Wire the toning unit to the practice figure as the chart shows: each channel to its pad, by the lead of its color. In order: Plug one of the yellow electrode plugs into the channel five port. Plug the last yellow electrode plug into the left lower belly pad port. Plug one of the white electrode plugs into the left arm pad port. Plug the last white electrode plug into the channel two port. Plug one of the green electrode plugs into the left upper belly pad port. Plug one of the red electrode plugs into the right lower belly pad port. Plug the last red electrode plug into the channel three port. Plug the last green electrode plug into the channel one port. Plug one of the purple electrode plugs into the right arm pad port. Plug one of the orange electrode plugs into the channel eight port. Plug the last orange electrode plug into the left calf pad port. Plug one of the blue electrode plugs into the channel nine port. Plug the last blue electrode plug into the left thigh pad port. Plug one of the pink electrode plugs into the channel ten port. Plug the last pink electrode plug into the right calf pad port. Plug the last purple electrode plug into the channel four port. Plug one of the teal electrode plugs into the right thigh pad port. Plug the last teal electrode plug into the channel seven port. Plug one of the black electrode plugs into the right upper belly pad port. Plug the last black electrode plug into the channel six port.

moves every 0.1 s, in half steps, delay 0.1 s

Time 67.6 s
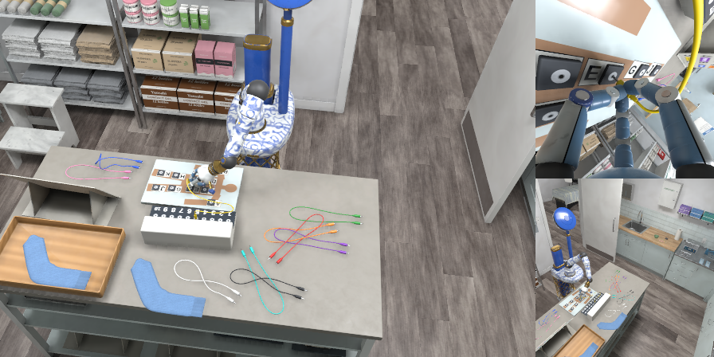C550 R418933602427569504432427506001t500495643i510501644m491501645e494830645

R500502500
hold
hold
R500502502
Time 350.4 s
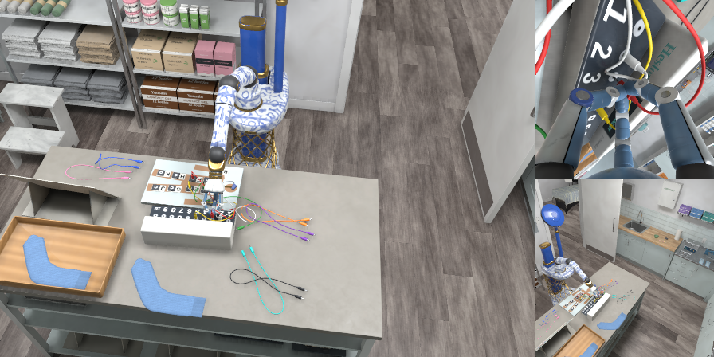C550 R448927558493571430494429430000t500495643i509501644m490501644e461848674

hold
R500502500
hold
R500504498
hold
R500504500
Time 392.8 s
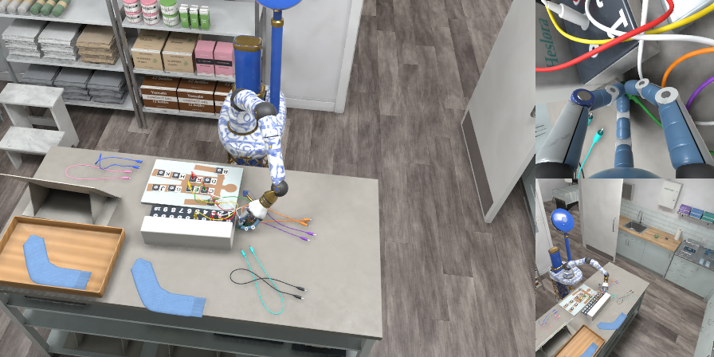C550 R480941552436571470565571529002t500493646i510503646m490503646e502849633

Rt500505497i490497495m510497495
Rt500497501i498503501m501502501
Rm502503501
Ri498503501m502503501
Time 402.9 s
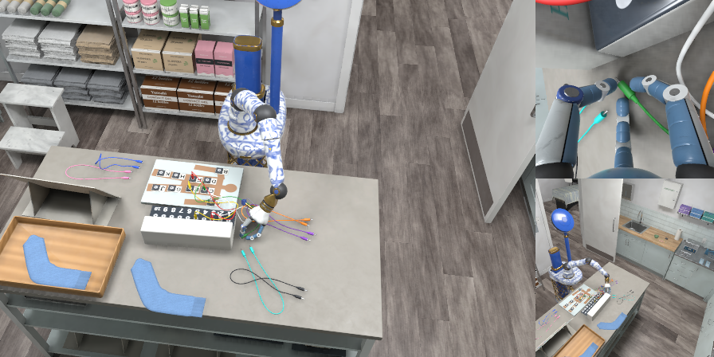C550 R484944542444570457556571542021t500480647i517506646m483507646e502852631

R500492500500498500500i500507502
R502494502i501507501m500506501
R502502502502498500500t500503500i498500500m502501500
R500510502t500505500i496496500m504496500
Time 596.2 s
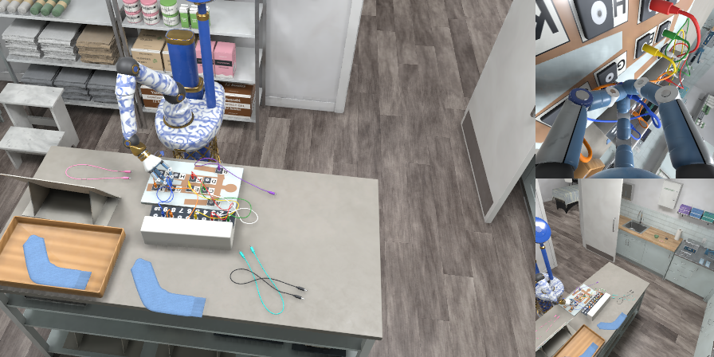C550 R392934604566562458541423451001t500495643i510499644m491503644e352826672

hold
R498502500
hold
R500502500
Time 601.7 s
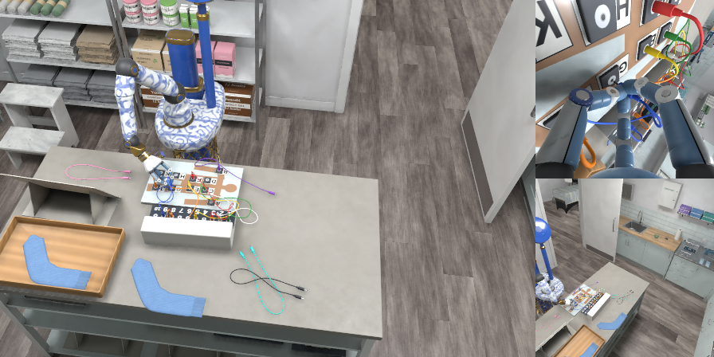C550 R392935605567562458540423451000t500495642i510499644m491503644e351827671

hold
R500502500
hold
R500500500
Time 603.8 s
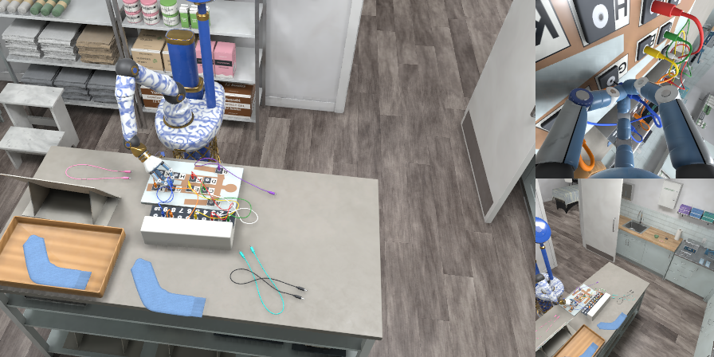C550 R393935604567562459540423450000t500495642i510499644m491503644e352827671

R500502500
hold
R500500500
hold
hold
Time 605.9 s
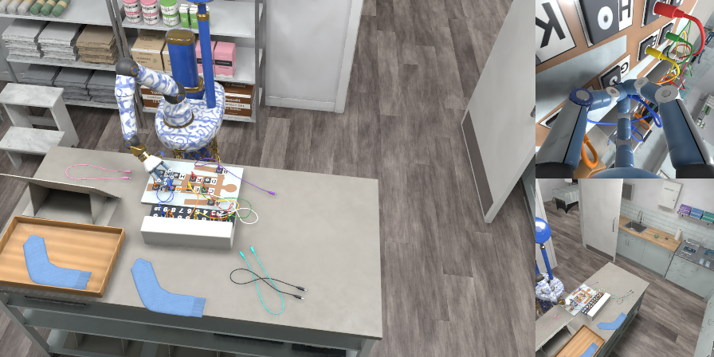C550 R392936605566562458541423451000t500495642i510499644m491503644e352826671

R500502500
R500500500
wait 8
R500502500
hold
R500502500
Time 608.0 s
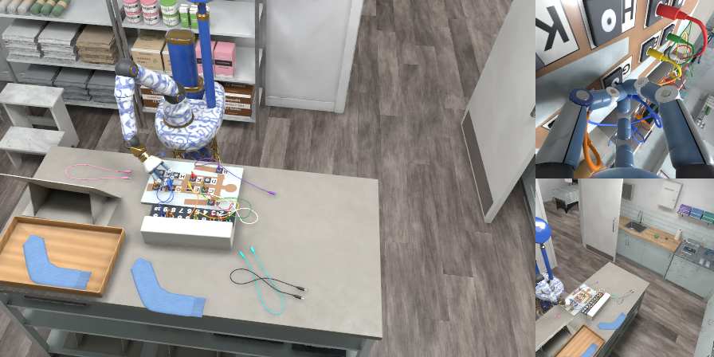C550 R392936605566562458541423451000t500495642i510499644m491503644e351827671

hold
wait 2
Rt500516489i471490478m527486478
R502500498t500519486i468488473m530485473
R502502496m530484473
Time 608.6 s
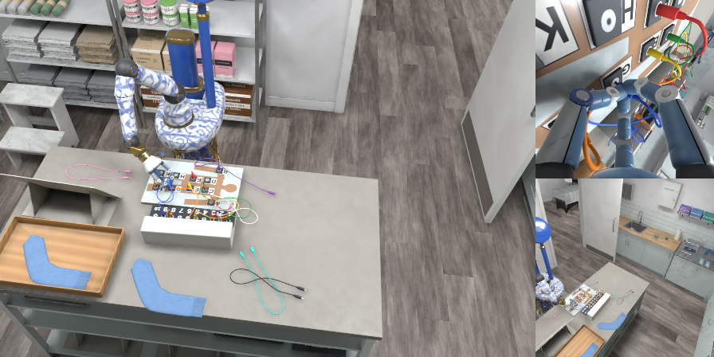C550 R392936605566562458541423451000t500495642i510499644m491503644e351827671

R502506496500500498500t500519485i468488472
R500510496
R500512498500500500500
R500514498t500516488i468491474
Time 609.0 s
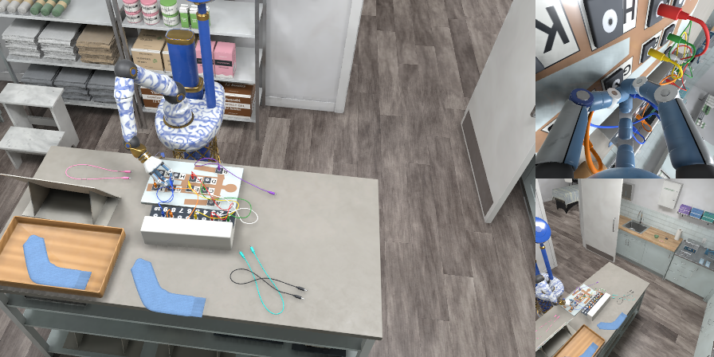C550 R392938605567562459541423451000t500498640i510497642m496506643e350828670

R500510500t500516489i468490475
R498508502t500488507i502509504m493500504
R500498500t500492507i498507504m496498504
Rt500494506m498498503
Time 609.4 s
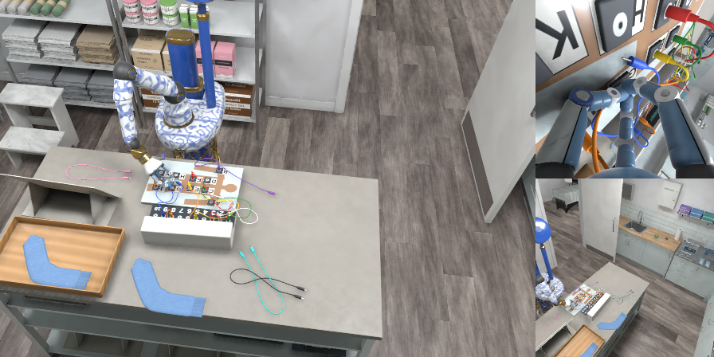C550 R392939605567562458541423451003t500493644i511502646m492505646e349829669

R502496500t500500503i495502501m502498501
Rt500503501i495498500m504498500
Rt500505500i495497500m505497500
R500492500502502500500t500494499i504502499m496502499
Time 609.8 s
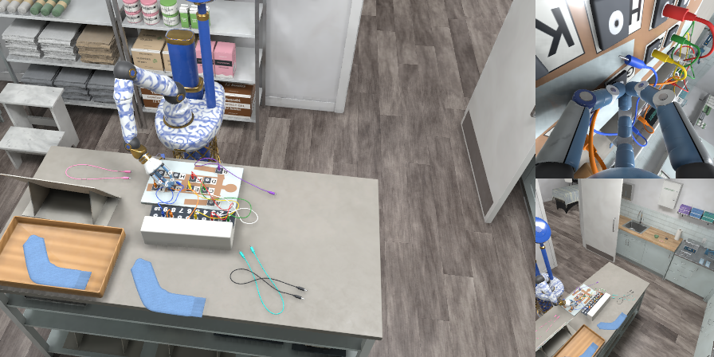C550 R392939605567562458541423451000t500493647i507504648m493504648e349829669

R498472502506504499500t500488499i509505499m491505499
R498460504516512501500t500487499i510506499m489506499
R501460506536526501500i508505500
R502466506548538502500
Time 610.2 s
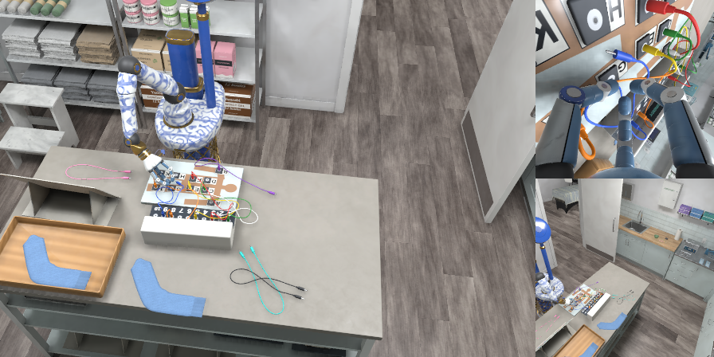C550 R392932606562568461534432436022t500480646i516509647m483509647e358821674

R504470504550544504500
R504472506551546506500
R506474505547550508500
R506476505545552508500
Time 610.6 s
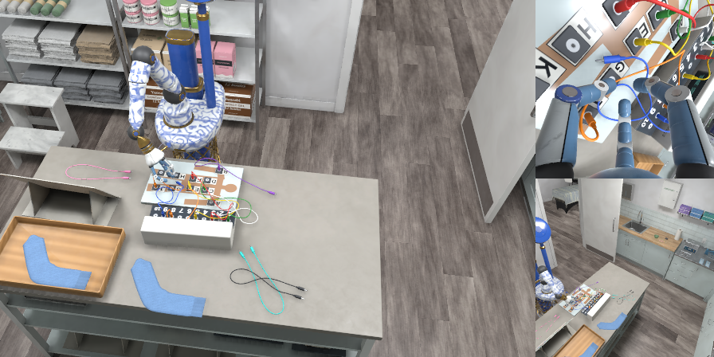C550 R392926607546583470507462408026t500479646i518511647m482510647e374814680

R507478507543552510500
R509484511539554513500
R511496517535558513500
R512508519533560515500
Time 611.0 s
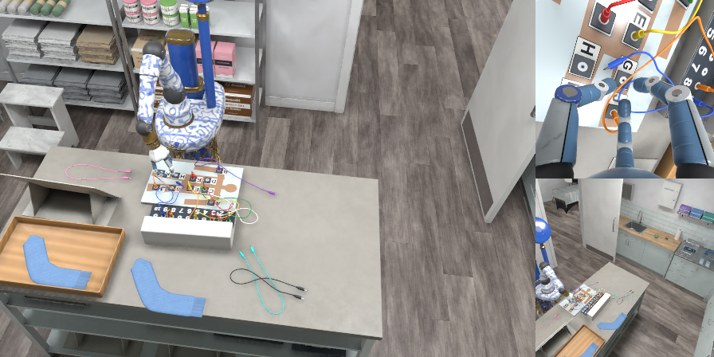C550 R394923610528594480469489406026t500479646i518511647m482510647e383812683

R509518515532560517500
R507526513525552516500
R507532515517538513500
R505528514509522509500
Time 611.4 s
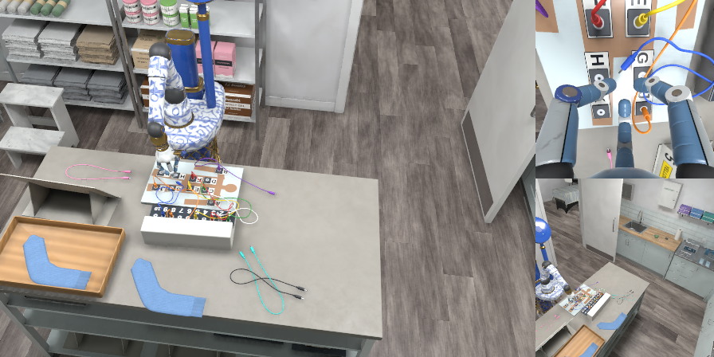C550 R395928614512599491436500423026t500479646i518511647m482510647e389813680

R503516508502510504500
hold
R500498500500500500500
R500498500
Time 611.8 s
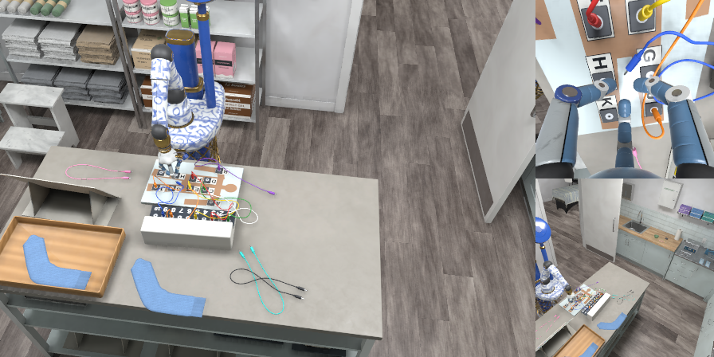C550 R395930615510599491433500426026t500479646i518511647m482510647e390813679

R507506493
R524522478500502500500
R534532471500504500500
R526532478
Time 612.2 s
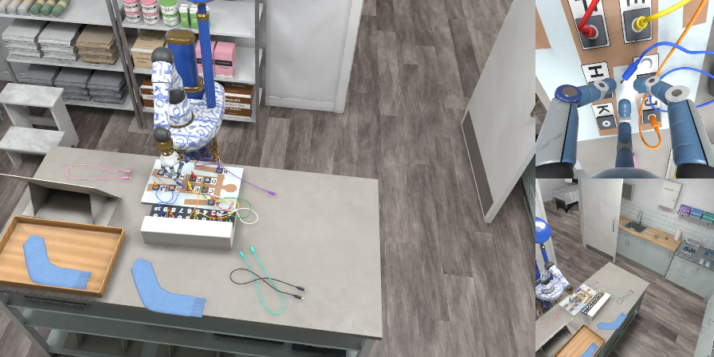C550 R400935610509599491432500427026t500479646i518511647m482510647e392816674

R513524489
hold
hold
hold
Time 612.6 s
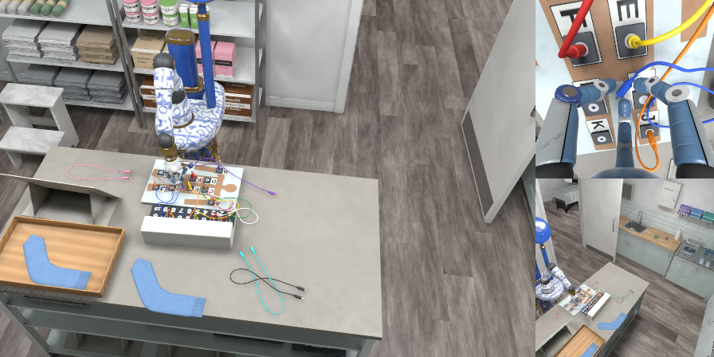C550 R401938609509599491431500427026t500479646i518511647m482510647e393817671

R500500500500500498500
hold
R500504500
R500506498
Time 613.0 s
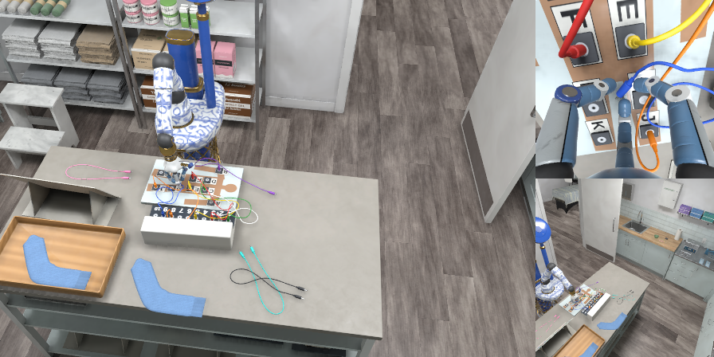C550 R401938609510599491431500427026t500479646i518511647m482510647e393817670

R500508498
R502510500
R502510500
R500508498
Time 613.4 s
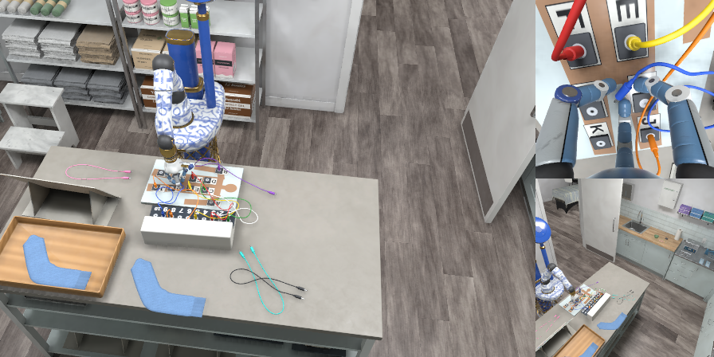C550 R402940609510599491431500427026t500479646i518511647m482510647e393818669

R500500500
hold
hold
hold
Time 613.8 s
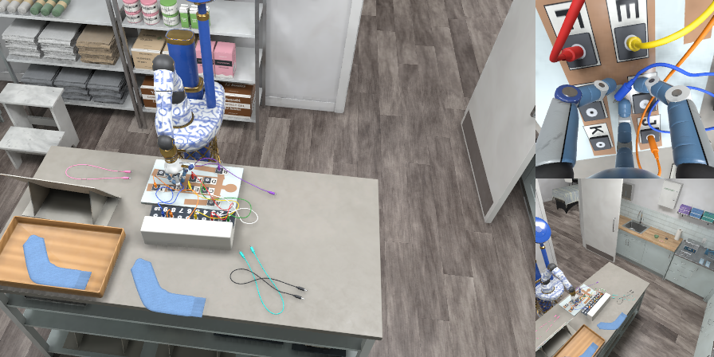C550 R402940609510599491431500427026t500479646i518511647m482510647e393818669

hold
Rm500501500
hold
Ri499499500m501500500
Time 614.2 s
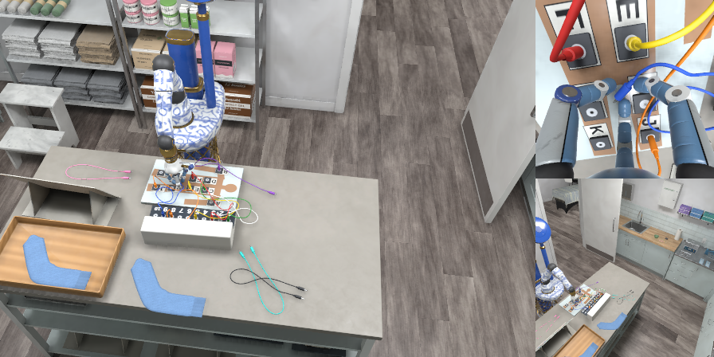C550 R402940609510599491432500427026t500479646i518511647m482510646e393818669

Rt500504500i496497500m504498500
R500502500498502500500
R500504500t500504500i495497500m504498500
Rt500504500i495498500m504498500
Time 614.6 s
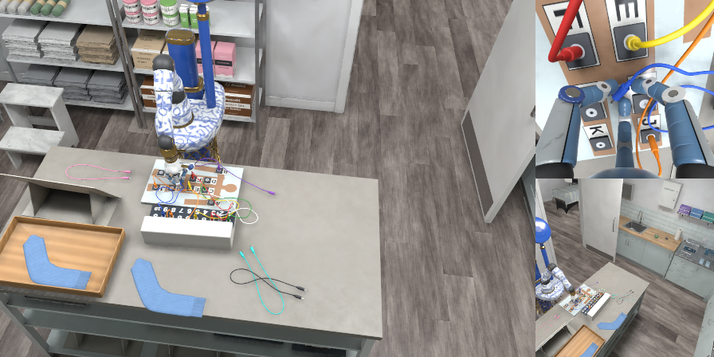C550 R401940609510599490431500428018t500483646i514508647m484509647e393818669

Rt500504500i495497500m504498500
Rt500499500i499500499m505498500
Rt500502499i496497498m503499499
Rt500506497i492495495m506496496
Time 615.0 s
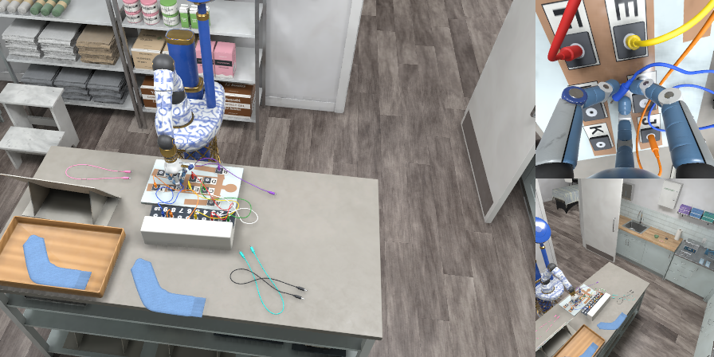C550 R401940609510599490431500428015t500483647i512508647m486508647e393818669

Rt500511495i488492493m510494494
Rt500511495i488492493m509493495
Ri490491494m506494496
Rm504495497
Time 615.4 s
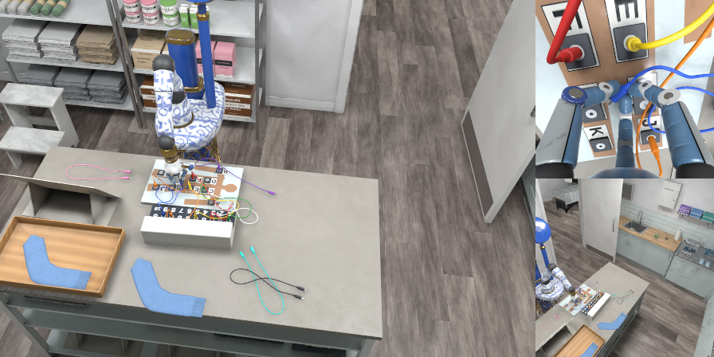C550 R402941609510599490431500428009t500485646i509507646m491506644e393818669

Rt500511495i492491494
Ri492490494m503494498
R500494500
R498486500
R498476502
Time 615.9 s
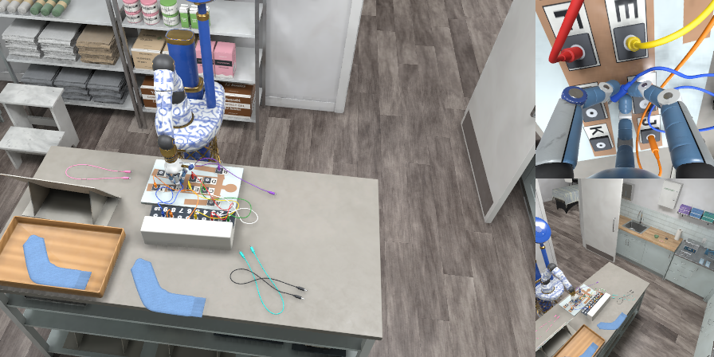C550 R402939609510599490431500428009t500485646i509507646m491506645e393818670

R498468502i493489494m503494497
R498474502
hold
Rm502494498
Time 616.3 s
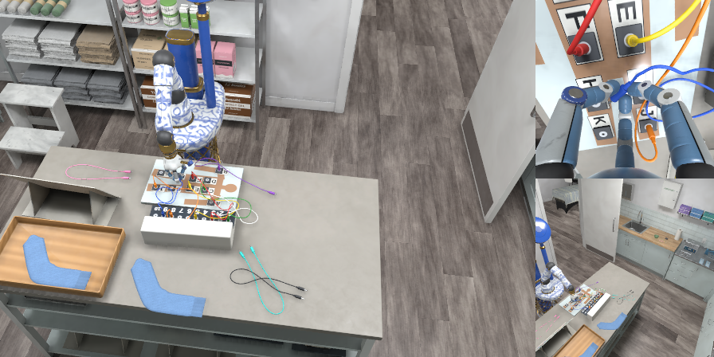C550 R401934609510599490431500428009t500484647i509506646m491506644e393816673

hold
R500498500
R496472502i494489494m501494498
R493436507
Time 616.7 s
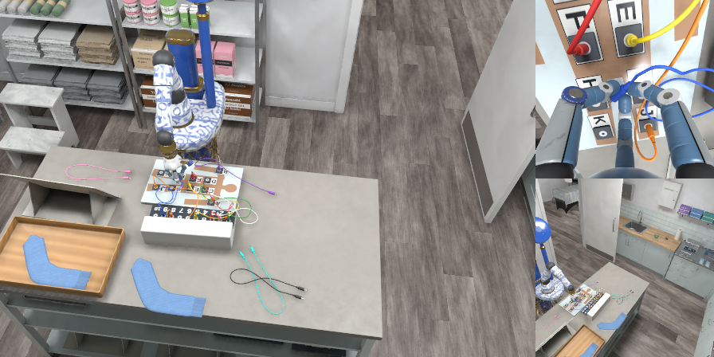C550 R401932609510599490431500428009t500484647i509506646m491506645e392815675

R476426522500498500500
R455436538500496500500
R440458551502492502500i495489495m500495499
R431480560502488504500
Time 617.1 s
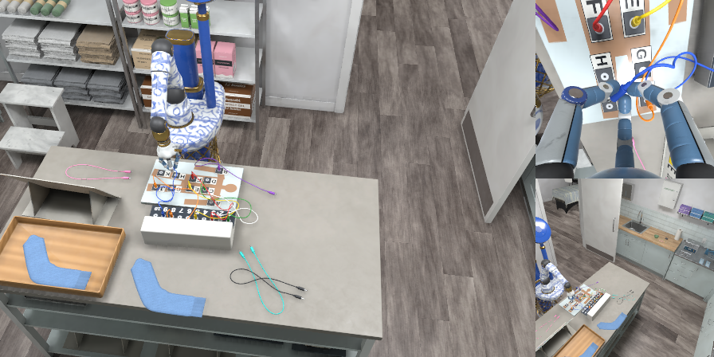C550 R392919617510599490433499426009t500484647i509506645m491506645e389810689

R427492564502486504500
R425496565504484506500
R423500561505482508500
R418500555504480506500
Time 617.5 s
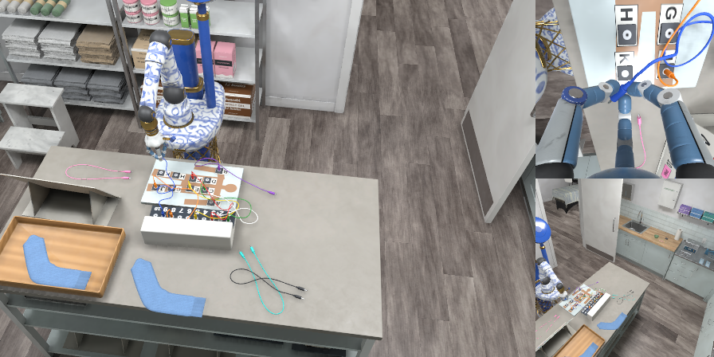C550 R376917631507599492443498418009t500484647i509506646m490506645e386808699

R414500547504480506500t501512494m499494499
R409502540505480508500
R407506534505480508500
R406508528504480506500t500511495i489493494m508496495
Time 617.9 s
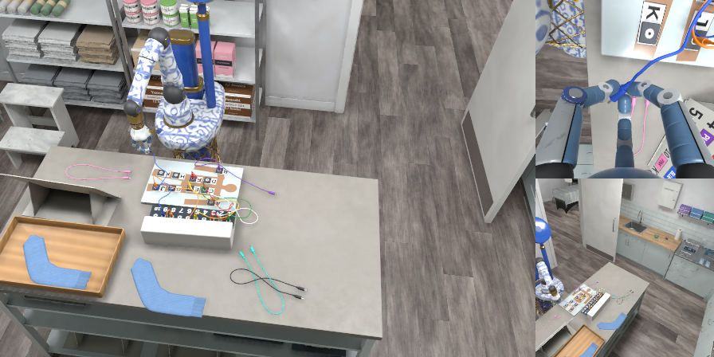C550 R356918640504600496456498410009t500484647i509506646m490505645e384807701

R410520524504482506500
R415538521504482506500
R437562515502484506500
R465584509502486506500
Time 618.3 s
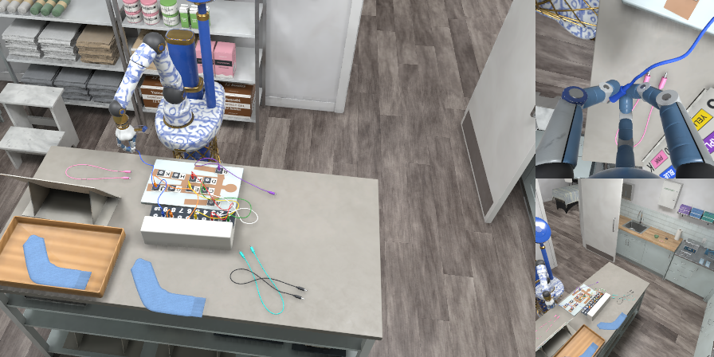C550 R339926645502600499469500405006t500484647i506507645m493506643e378810691

R486586505502490504500
R496576502
R500560502
R500544502t500509496i493493495m505496497
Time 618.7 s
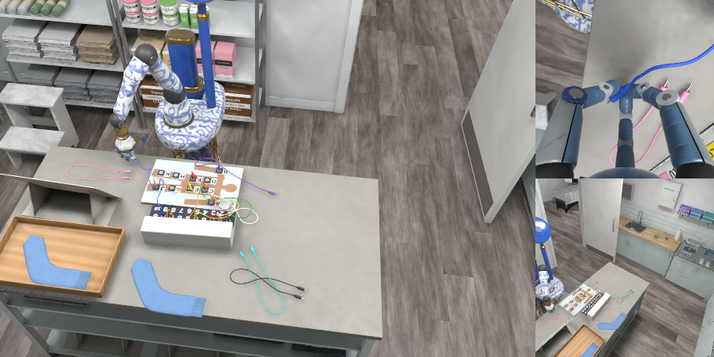C550 R337943645501600500473501404006t500484647i506507645m493506643e372815678

R500526502t500504498i497497498m502498499
Rt500499500i501500500m499500500
R502502500i501500500
Rt500498500i501501500m498501500
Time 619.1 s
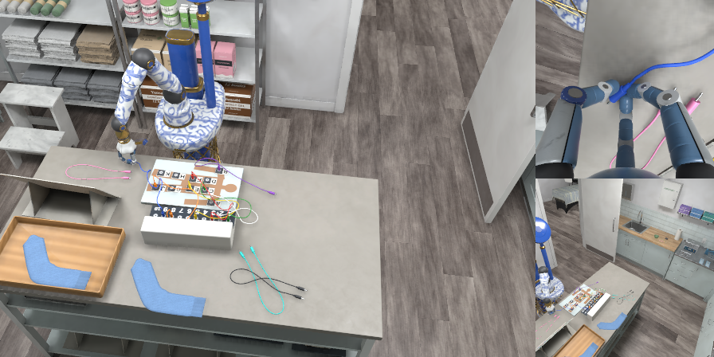C550 R337946645501600500473500404009t500483647i507508645m492507643e370816676

R500502500t500498500i502501500m498501500
Rt500496500i503501500m496502500
Rt500496500
Rt500495501
